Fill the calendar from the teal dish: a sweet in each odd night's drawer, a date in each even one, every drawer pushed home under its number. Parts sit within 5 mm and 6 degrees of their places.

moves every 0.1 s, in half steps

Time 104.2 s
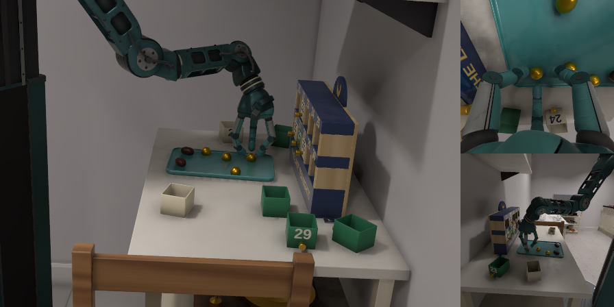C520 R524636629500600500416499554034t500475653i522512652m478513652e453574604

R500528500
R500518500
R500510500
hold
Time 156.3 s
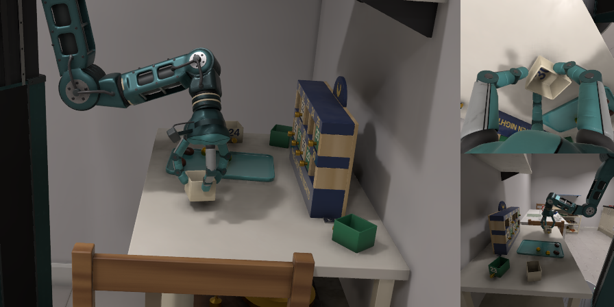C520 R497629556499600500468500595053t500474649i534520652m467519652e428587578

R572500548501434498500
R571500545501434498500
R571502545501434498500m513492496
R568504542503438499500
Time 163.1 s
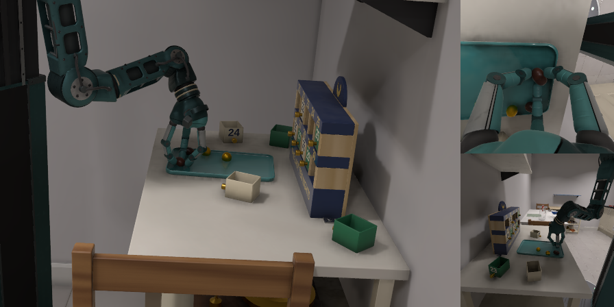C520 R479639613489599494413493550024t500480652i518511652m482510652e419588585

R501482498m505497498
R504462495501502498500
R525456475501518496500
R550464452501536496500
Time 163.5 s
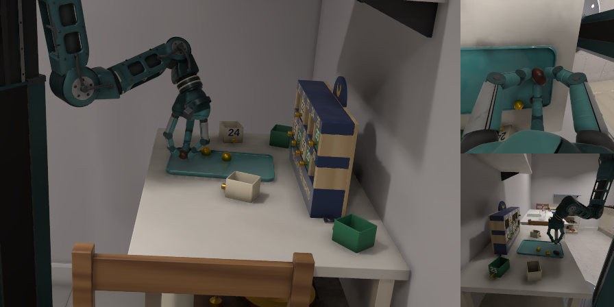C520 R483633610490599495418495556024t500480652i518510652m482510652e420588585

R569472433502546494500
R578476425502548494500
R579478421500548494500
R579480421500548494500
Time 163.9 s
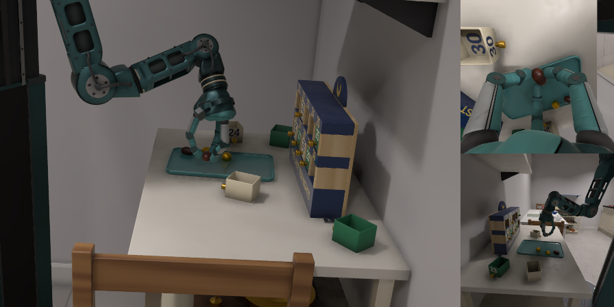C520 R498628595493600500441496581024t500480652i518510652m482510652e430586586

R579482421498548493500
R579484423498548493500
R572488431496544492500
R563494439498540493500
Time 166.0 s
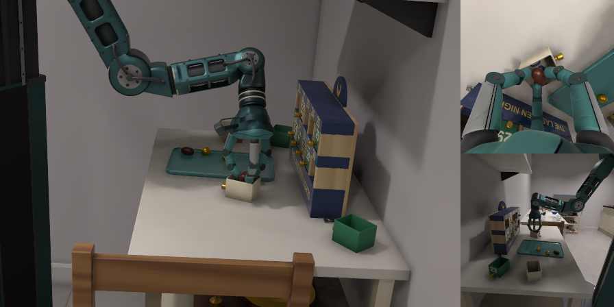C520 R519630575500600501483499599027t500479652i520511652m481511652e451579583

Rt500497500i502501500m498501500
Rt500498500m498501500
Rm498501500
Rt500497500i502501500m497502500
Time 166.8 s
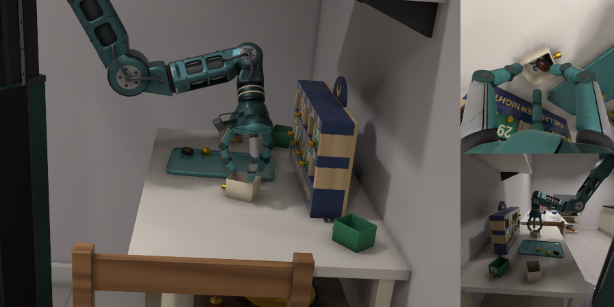C520 R518627575503600500483501599062t500459653i531518653m465520652e449580584

R454488516491504478500t500496500m496502500
R452492517491504476500
R461496514494502481500
R475498511494502487500
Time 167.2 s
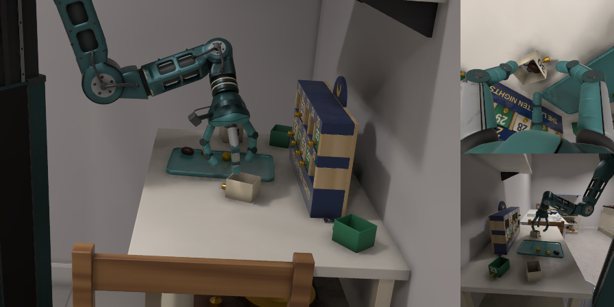C520 R510625578518598494486509599074t500454653i539522653m460523652e435585584

R487500506
R495500503499500497500
hold
hold
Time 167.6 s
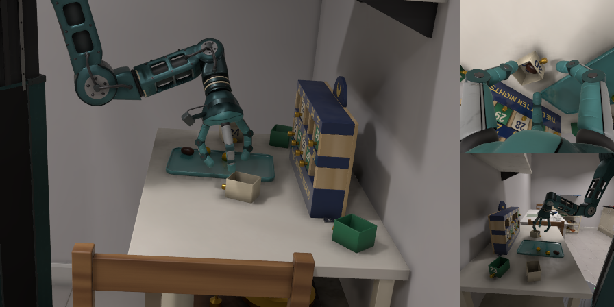C520 R508625579521597492487511598074t500455653i539522653m461523652e432586584

hold
R501520498
R503538497
R501544496
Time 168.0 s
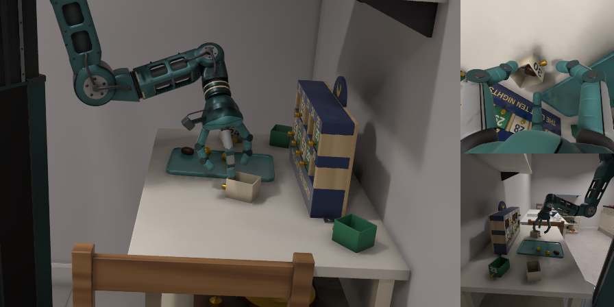C520 R508629579521597492487511598074t500455653i539522653m461523652e431586584

R501536498
R500528500
R500518500
hold
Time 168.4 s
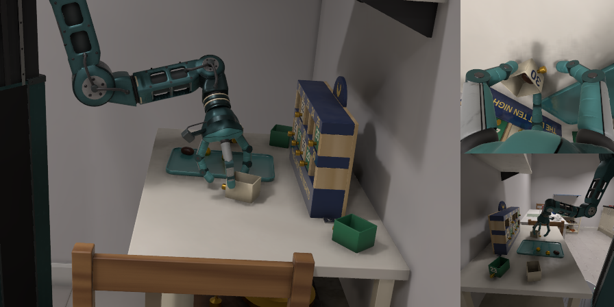C520 R509635578521597492487511598074t500455653i539522653m461523652e431587584

hold
hold
Rt500506500i495497500m505497500
Rt500511500i491495500m509495500
Rt500504499i495497499m505497499
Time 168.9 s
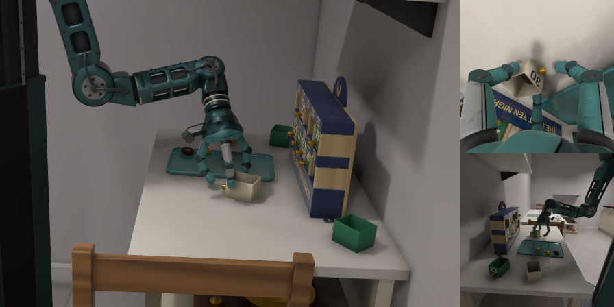C520 R509635578521597492487511598064t500460653i535520653m464521653e431587584

Rt500508498i489494497m511494497
Rt500512497i485492495m517490495
Rt500513496
R500492500t500516496i490494497m518490495
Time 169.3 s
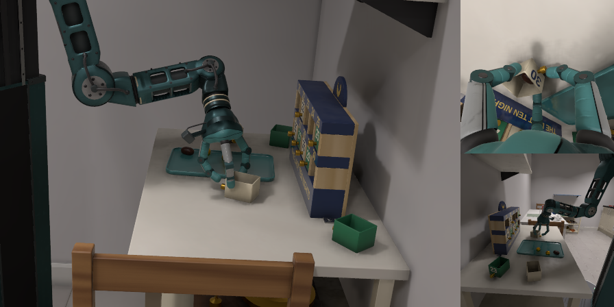C520 R509635578521597492487511598051t500461652i521512648m467519652e430587584

R500478500i495497499
R512464489499494497500t500515497
R535458472498480493500
R556456454498468489500
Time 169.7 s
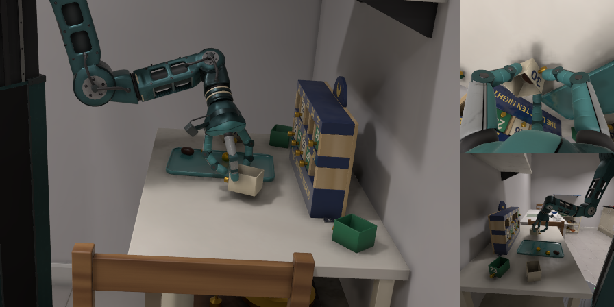C520 R512629576523597493481512597047t500462652i516509647m466520652e431586583

R567458445496462486500t500513497i502501501m517490495
R570462443496464486500t500511497i503502502m515491496
R565466450498468487500i504502501m514492496
R553474461499474489500t500510497i504502501m513492496
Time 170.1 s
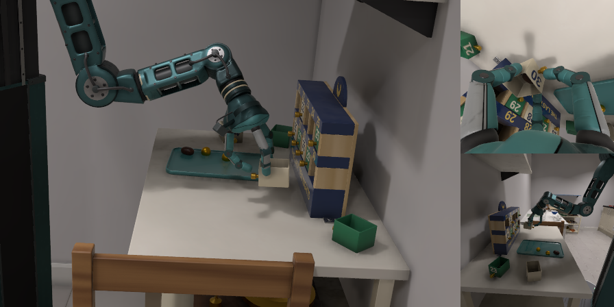C520 R525621565533594498459516590049t500462653i518511649m466520652e435585580

R540482476499480491500
R524490485498488493500t500512497i499500500m515491496
R511496493499494496500t500514496i496498498m518490494
hold
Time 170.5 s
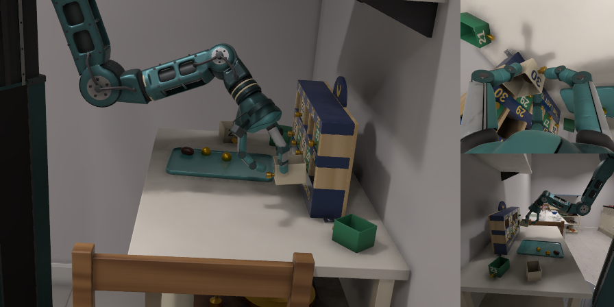C520 R532619561537593501451519585049t500462652i519511649m466520652e437585578

R500500500m518489494
Rt500514496
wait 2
R506502500501498496500
R513504500503496492500
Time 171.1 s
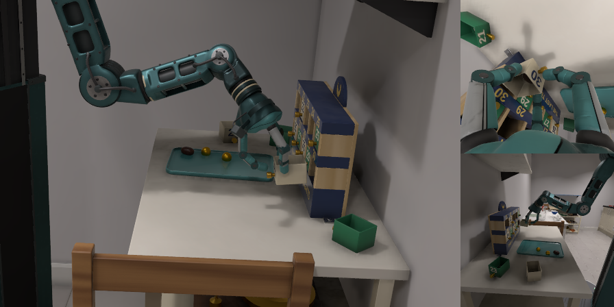C520 R532619561538593502450519585048t500462652i517510647m466520652e437585578

R516504501500496494500
R518504502
R515504501
R511508499
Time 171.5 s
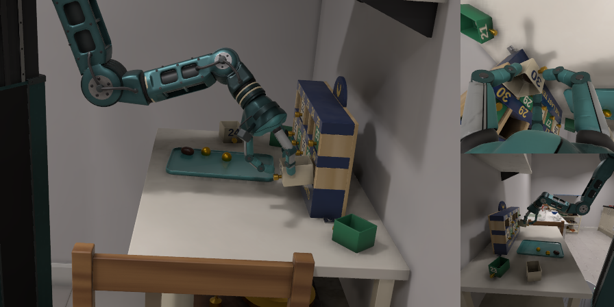C520 R536620561540591502449520584048t500462652i517510647m466520652e439584577

R511504499501500503500
R515498501501500504500
R523490501500500513500
R529486501500500519500
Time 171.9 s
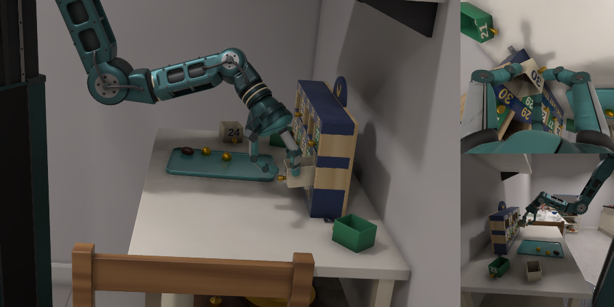C520 R538620561537593503449518584048t500462652i517510647m466520652e444583577

R535486501499500516500
R531492502500500513500
R518496502
R506496500
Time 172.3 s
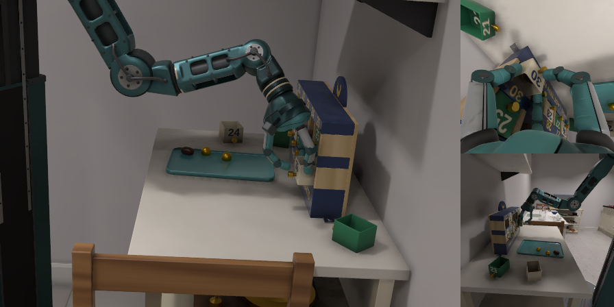C520 R544618562528596502447513584048t500462652i517510647m466520652e454578577

hold
hold
Rt500511497m514492496
Rt500504499m505497499
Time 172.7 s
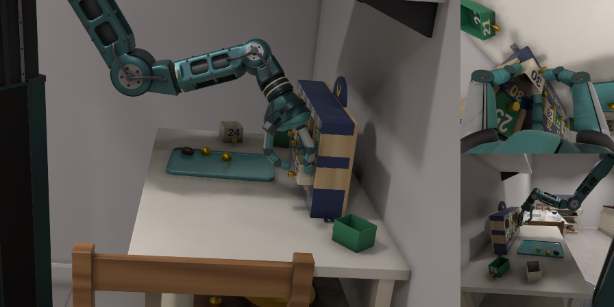C520 R544618562528596503447513584048t500462652i517510647m466520652e454577577

Rt500499500m499500500
Rt500499500i501501500
Rt500499500i502501500m499501500
Rt500498500i503502501m499501500
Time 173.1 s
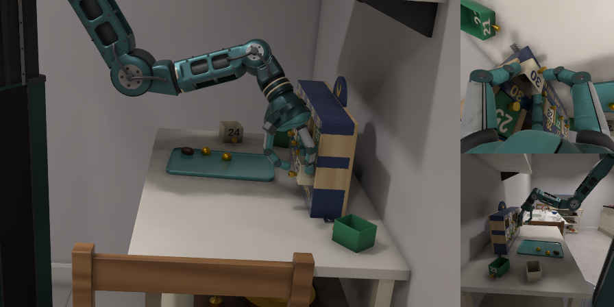C520 R544618562528596503447513584051t500460652i518510647m464521652e454577577

Rt500495500i508505502m495503500
Rt500493500i516510504m494504500
Rt500496500i516509504m496502500
Rt500499500i512507503m499500500
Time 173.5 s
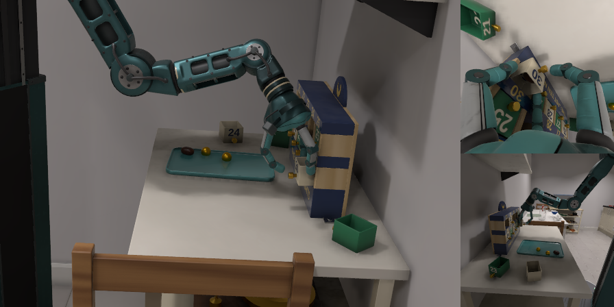C520 R544618562528596503447513584070t500454652i532518651m459524652e454578577

R494500500t500501500i507504501m502499500
R466500499
R439504494499502502500
R432524477499514504500i501501500
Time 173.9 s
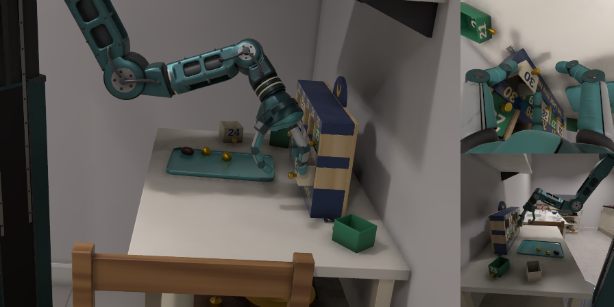C520 R538618561527596502447513584074t500454652i538522652m460523653e449580577

R446540460497524503500
R472538457497520501500
R498524461
R515510475
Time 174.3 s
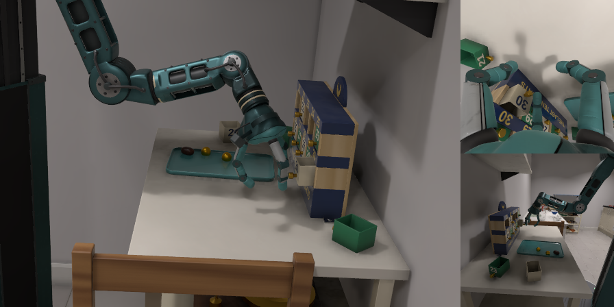C520 R531624553526596498458514590074t500454652i539522652m461523653e444583576

R522502491
R534498501
R541496503
R537498504
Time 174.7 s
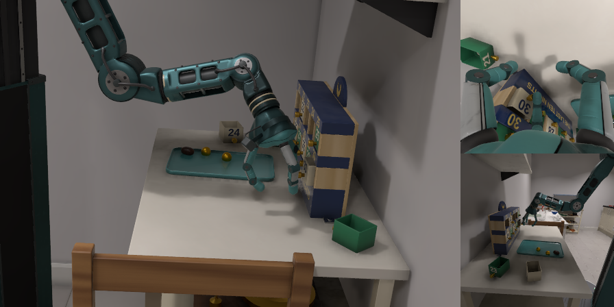C520 R537625552526596498458514590074t500454652i539522652m461523652e450580575

R525500502
R513500500
R503498499
R490498499
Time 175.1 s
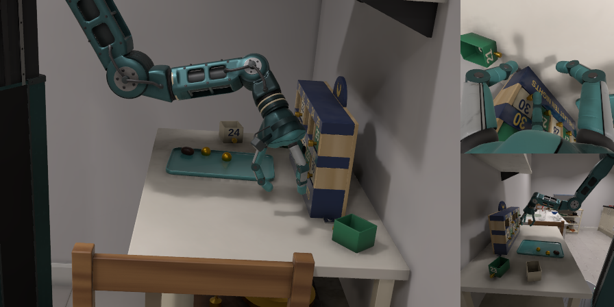C520 R541624553526596498458514589073t500454652i539522652m461522652e453578575

R482500498
R481500500
R487500500
R494500500
